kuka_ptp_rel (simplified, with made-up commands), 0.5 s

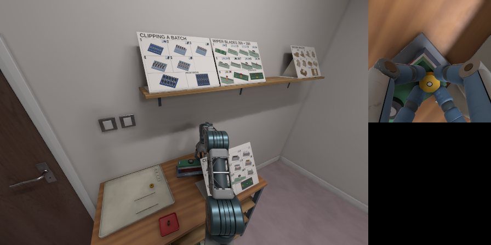R joints 44 -17 41 75 0 64 168, 601 -328 916, 0 0 -100, -97 26 1, 24, tips 0 -21 156, 21 0 157, 0 21 157, -21 0 156. Torso joints 586. Base. Camera 22 122 1589, 80 -40 -45, -45 -89 0

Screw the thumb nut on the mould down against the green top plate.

PTP_REL {A1 5.96, A2 -8.18, A3 1.30, A4 -2.00, A5 0.70, A6 0.55, A7 -44.93}
GRIP(39.4)
SET_thumb({thumb_x 0.0, thumb_y -11.8, thumb_z 2.2})
SET_index({index_x 15.9, index_y 0.0, index_z 3.4})
SET_middle({middle_x 0.0, middle_y 15.9, middle_z 3.4})
SET_ring({ring_x -13.9, ring_y 0.0, ring_z 3.4})
